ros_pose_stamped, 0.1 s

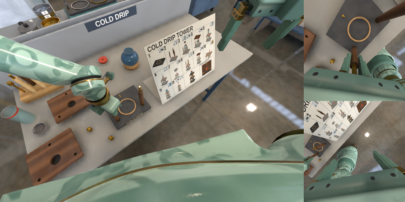R 350 -306 1100, 0 0 -100, -18 -98 0, 110. L 373 99 841, 0 -1 -100, -67 -74 0, 21. Base. Camera 152 -16 1293, 45 -11 -89, -24 -97 0
right_pose: {position: {x: 0.3499, y: -0.3064, z: 1.0998}, orientation: {x: -0.996, y: 0.089, z: -0.001, w: 0.001}}
right_gripper: {position: 0.1100}
left_pose: {position: {x: 0.3726, y: 0.0990, z: 0.8409}, orientation: {x: 0.932, y: -0.361, z: 0.003, w: 0.002}}
left_gripper: {position: 0.0211}
base: {forward: 0.0000, left: 0.0000, turn_left: 0.000}

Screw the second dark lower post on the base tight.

right_pose: {position: {x: 0.3500, y: -0.3064, z: 1.0998}, orientation: {x: -0.996, y: 0.089, z: -0.001, w: 0.001}}
left_pose: {position: {x: 0.3729, y: 0.0990, z: 0.8405}, orientation: {x: 0.933, y: -0.361, z: 0.004, w: 0.003}}
left_gripper: {position: 0.0341}
base: {forward: 0.0000, left: -0.0001, turn_left: 0.000}
